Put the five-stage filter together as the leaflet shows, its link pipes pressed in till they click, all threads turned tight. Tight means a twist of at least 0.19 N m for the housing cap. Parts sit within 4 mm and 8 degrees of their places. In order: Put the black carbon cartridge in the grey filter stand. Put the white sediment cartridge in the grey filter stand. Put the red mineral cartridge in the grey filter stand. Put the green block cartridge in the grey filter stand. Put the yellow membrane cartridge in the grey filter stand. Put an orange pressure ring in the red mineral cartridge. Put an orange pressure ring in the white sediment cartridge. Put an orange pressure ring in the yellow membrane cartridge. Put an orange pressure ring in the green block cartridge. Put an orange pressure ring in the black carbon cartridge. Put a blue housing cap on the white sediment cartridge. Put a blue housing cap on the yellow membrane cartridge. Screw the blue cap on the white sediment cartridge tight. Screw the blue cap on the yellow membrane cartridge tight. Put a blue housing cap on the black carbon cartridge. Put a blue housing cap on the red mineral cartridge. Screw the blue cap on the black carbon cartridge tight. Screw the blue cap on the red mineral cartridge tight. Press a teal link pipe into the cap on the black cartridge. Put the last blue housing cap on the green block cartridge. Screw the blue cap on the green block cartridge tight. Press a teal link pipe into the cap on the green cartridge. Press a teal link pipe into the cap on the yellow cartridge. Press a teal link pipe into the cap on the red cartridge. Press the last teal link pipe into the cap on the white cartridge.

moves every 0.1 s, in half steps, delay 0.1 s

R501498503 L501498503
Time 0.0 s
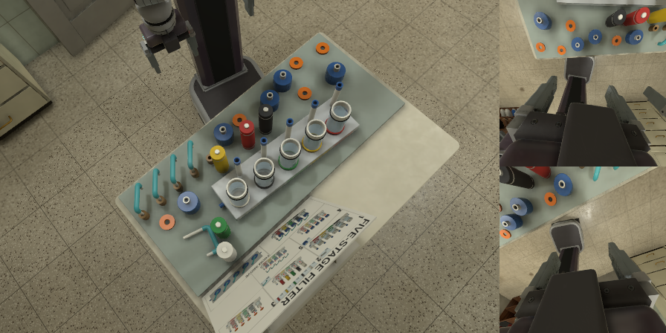C571 R444687387500600501411500454094e437566415 L503667411500600500411500454094e508561461

R501492503 L501494504
R499480504e500482500 L499480504e500482500
R499464504e501464498 L499464504e500464500
R499452502e499454502 L501452503e499454502
R501448504e498454508 L501448503e501456504
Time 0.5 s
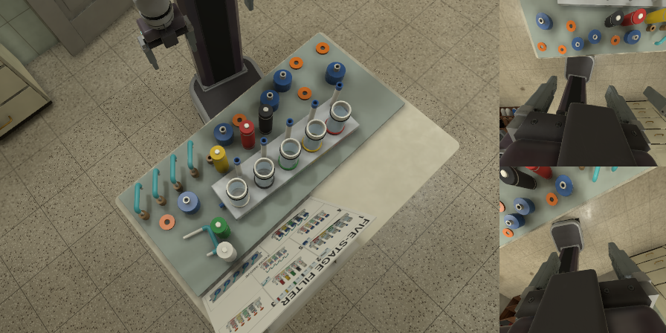C571 R444680387500600501411500454094e437559416 L503660411500600500411500454094e508555461

R501452503e499456504 L501452503e501458503
R501458503e500460500 L501458504e500460500
R499460502e501462498 L499462502e500460500
R499466502e502464494 L499468502e499462496
R501482504e504478489 L499482502e500474492
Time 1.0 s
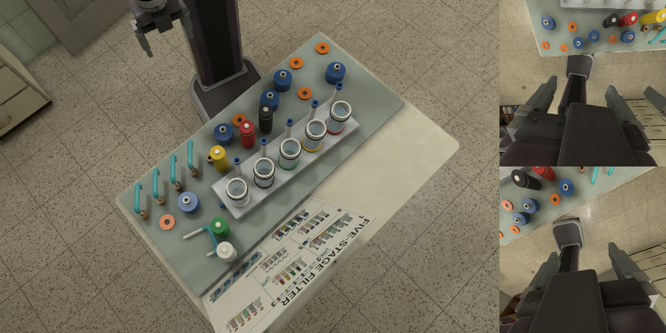C571 R444669387500600501411500454094e437548416 L503649411500600500411500454094e508544461

hold
hold
R499498502 L501498504
hold
hold
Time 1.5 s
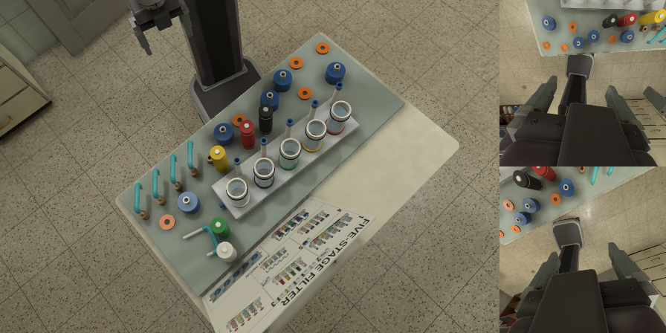C571 R444669387500600501411500454094e437548415 L503648411500600500411500454094e508543461

B502496502
B505488505
B509478509
B513469514
B516460518
